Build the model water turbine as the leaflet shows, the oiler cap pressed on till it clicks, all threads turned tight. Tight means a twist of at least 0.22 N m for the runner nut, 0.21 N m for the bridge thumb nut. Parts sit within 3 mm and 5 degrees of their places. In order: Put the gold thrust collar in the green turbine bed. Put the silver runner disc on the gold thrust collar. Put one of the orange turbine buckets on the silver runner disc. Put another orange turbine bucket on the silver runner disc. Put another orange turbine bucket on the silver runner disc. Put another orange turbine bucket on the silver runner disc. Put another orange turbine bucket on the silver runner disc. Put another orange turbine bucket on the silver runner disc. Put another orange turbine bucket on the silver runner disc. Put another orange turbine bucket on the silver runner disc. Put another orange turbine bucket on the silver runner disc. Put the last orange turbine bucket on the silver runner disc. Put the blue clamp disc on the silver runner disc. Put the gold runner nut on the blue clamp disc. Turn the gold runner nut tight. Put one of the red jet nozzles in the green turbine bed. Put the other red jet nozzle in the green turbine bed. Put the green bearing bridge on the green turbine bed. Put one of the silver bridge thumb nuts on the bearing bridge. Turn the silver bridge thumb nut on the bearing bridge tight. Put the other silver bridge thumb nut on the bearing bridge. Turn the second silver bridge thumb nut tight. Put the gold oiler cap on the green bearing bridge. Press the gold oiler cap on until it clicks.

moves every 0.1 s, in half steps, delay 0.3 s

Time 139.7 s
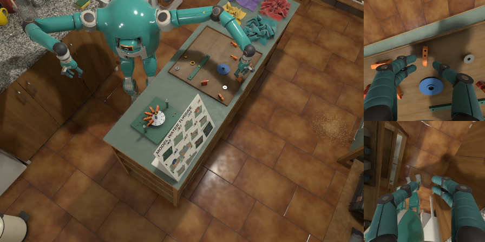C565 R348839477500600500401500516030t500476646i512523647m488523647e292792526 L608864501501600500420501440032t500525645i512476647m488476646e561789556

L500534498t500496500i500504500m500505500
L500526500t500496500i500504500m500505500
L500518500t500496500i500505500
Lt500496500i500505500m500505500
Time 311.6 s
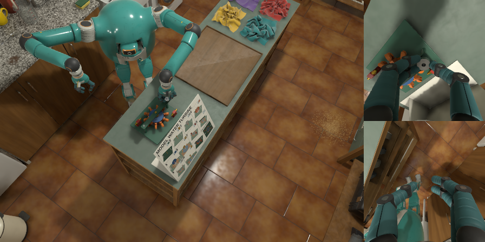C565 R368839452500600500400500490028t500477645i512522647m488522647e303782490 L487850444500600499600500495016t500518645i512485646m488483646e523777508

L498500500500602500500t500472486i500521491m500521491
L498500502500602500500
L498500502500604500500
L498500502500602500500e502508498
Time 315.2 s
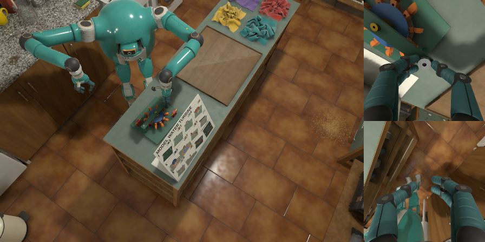C565 R368839452500600500400500490028t500477645i512522647m488522647e303782490 L487850443500600500485500599026t500523645i512480646m488479646e528792506

L500500500500398500500
L500498500500398500500
L500502500500396500500
L500500500500398500500
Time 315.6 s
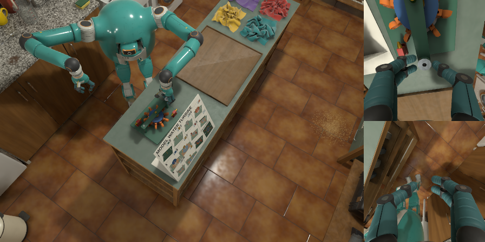C565 R368839452500600500400500490028t500477645i512522647m488522647e303781490 L487850443500600499421500561031t500524645i512476646m488477646e527789507

L500500502500396500500
L500498500500398500500
L500500500500398500500e496486502
L500502500500398500500
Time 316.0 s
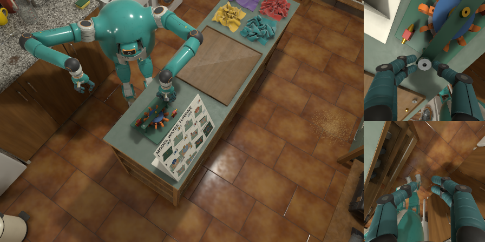C565 R368839452500600500400500490028t500477645i512522647m488522647e303782490 L487850444500600500401500487030t500524645i512476646m488477646e527788507

L498500500500398500500
L500500500500398500500
L500498500500398500500
L500500500500398500500e496486502
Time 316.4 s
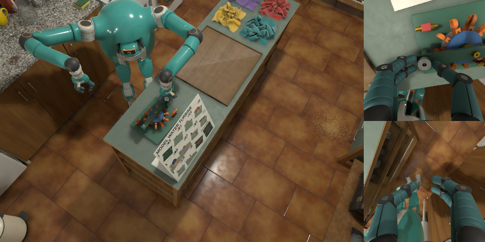C565 R368839452500600500400500490028t500477645i512522647m488522647e303781490 L487850444500600500438500421030t500524645i512476646m488477646e526786507

L500500500500396500500
L500500500500396500500
L500498500500398500500
L500500500500398500500e492482501
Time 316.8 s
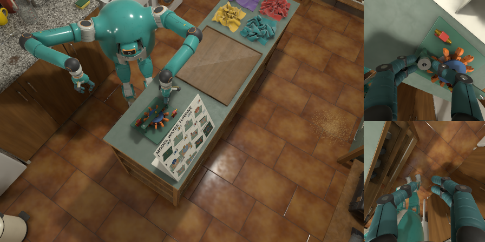C565 R368839452500600500400500490028t500477645i512522647m488522647e303782490 L487850444500600500511500401030t500524645i512476646m488477646e525783507

L500500500500396500500
L500500500500398500500
L500500500500398500500
L500500500500398500500
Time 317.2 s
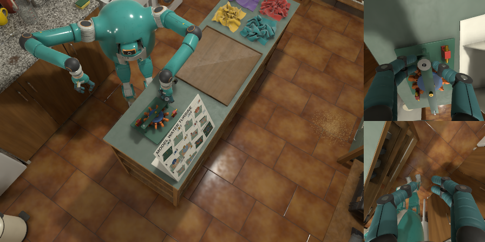C565 R368839452500600500400500490028t500477645i512522647m488522647e303782490 L487850443500600499578500438030t500524645i512476646m488477646e524780508

L500500500500398500500
L500500500500400500500e488480501
L500500500500420500500
L500500500500442500500
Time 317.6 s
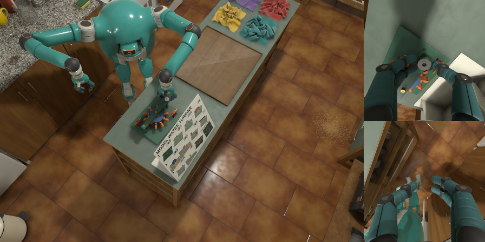C565 R368839452500600500400500490028t500477645i512522647m488522647e303782490 L487850443500600499599500510030t500524645i512476646m488477646e523777508

L500502500500468500500
hold
hold
L500500500500502500500t500496500i500504500m500503500
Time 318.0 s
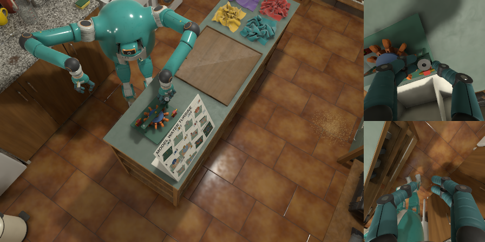C565 R368839452500600500400500490028t500477645i512522647m488522647e303781490 L487850443500600499585500553030t500524645i512476646m488477646e521775508

L500500500500504500500t500495500i500505500m500504500
L500500500500504500500
L500500500500504500500t500498500i500505500m500504500
L500500500500506500500t500501500i500505500m500504500
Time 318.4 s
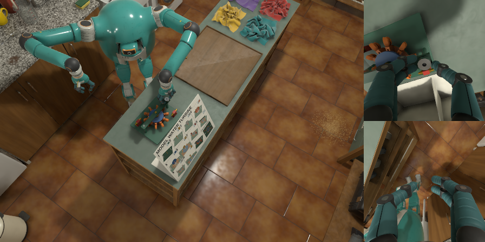C565 R368839452500600500400500490028t500477645i512522647m488522647e303781490 L487850443500600499585500552025t500522645i512479646m488479646e521775508

L500500500500508500500t500501500i500505500m500504500
L500500500500508500500i500505500m500499500
L500500500500512500500t500488496i500507497m500506498
L500500500500528500500t500477491i500514494m500514495
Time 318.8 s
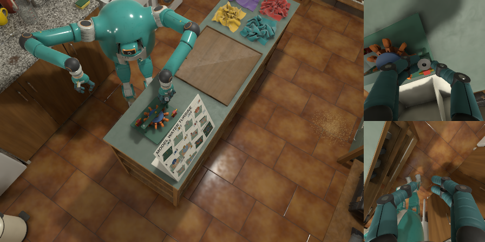C565 R368839452500600500400500490028t500477645i512522647m488522647e303781490 L487850443500600499587500549021t500522646i512484647m488483646e521775508

L500500500500548500500t500474488i500517492m500518493
L500500500500572500500t500480491i500514494m500514495
L500500500500592500500t500480491i500515494m500515495
L498500500500600500500t500479491i500516493m500515494
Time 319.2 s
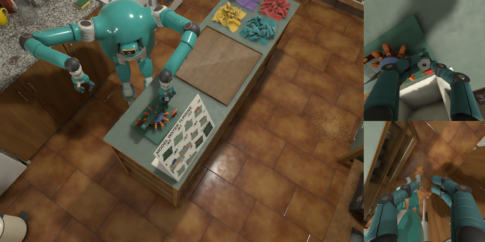C565 R368839452500600500400500490028t500477645i512522647m488522647e303781490 L487850444500600499596500529016t500518645i512485646m488484646e522776508

L498500500500602500500m500516494
L500500500500602500500t500476489i500518492m500518493
L500500500500602500500t500473487i500520491m500520492e502506498
L500500502500602500500t500472486i500521490m500521491
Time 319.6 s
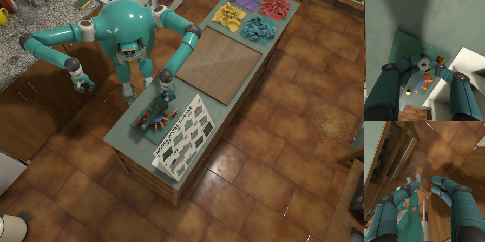C565 R368839452500600500400500490028t500477645i512522647m488522647e303781490 L487850443500600499591500458016t500518645i512485646m488484646e524780508

L498498502500602500500
L500498502500602500500
L500500502500602498500
L500500502500602498500
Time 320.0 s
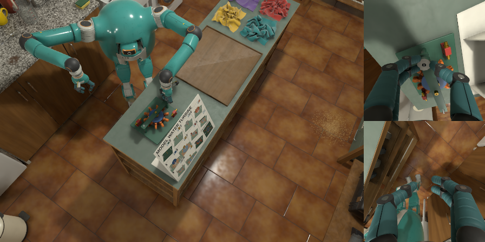C565 R368839452500600500400500490028t500477645i512522647m488522647e303782490 L487850443499600500535500406016t500518645i512486646m488485646e525782508

L500498502500602500500
L500500502500602500500e504508500
L500500502500602500500
L500498502500602500500
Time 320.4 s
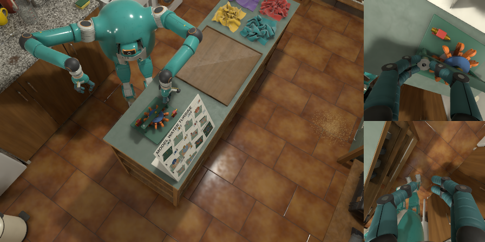C565 R368839452500600500400500490028t500477645i512522647m488522647e303782490 L487850443500600500459500409016t500518645i512486646m488485646e526785507

L502498502500602500500
L502500500500602500500
L502500500500602500500e502504500
L502498500500604500500
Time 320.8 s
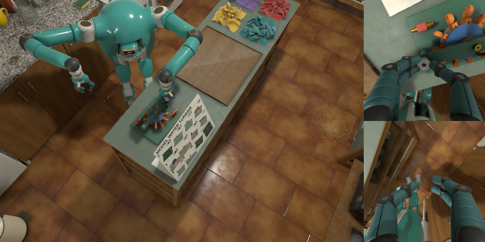C565 R368839452500600500400500490028t500477645i512522647m488522647e303782490 L487850443500600500407500463016t500518645i512486646m488485646e527788507

L502498500500602500500
L502500500500602500500
L502500500498602500500
L502500500500604500500
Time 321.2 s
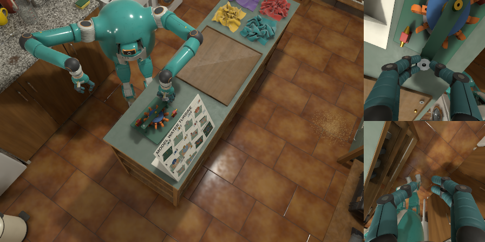C565 R368839452500600500400500490028t500477645i512522647m488522647e303782490 L487850444500600500408500539016t500518645i512486646m488485646e527789506

L502498500500604500500e500502500
L500500498500602500500
L500500498500598500500
L500498498500580500500
